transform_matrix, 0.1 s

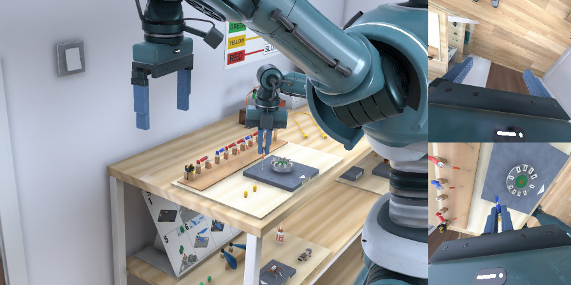R 409 -285 104, 1 0 -100, -90 -43 -1, 9. L 371 265 372, 0 0 -100, 0 100 0, 110. Base. Camera -93 944 647, 44 -82 -37, -87 -49 3
right matrix: 0.427 -0.904 0.006 0.409 -0.904 -0.427 0.000 -0.285 0.003 -0.006 -1.000 0.104; gripper: 0.009
left matrix: -1.000 -0.002 0.000 0.371 -0.002 1.000 0.000 0.265 0.000 0.000 -1.000 0.372; gripper: 0.110
base: 0.000 0.000 0.000

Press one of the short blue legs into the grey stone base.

right matrix: 0.196 -0.981 0.000 0.375 -0.981 -0.196 0.004 -0.294 -0.004 -0.001 -1.000 0.100; gripper: 0.000
left matrix: -1.000 -0.001 0.001 0.370 -0.001 1.000 0.000 0.265 -0.001 0.000 -1.000 0.372
